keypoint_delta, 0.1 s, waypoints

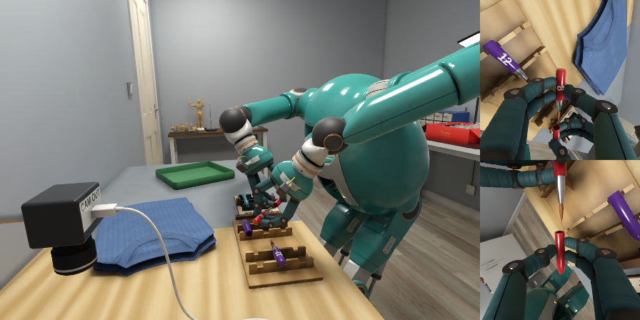R 88 264 717, 47 85 -25, -75 53 39, 8, tips 0 -12 145, 12 13 146, -12 12 147. L 42 265 621, -55 79 29, -69 -62 37, 8, tips 0 13 145, 12 -12 147, -12 -12 146. Base. Camera 365, -1 21 98, 100 4 0

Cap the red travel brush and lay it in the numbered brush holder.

R498501502492504495503496489t500517492i500485494m500484493 L502500504506505497495495503t500482491i500515494m500514494 B501499500
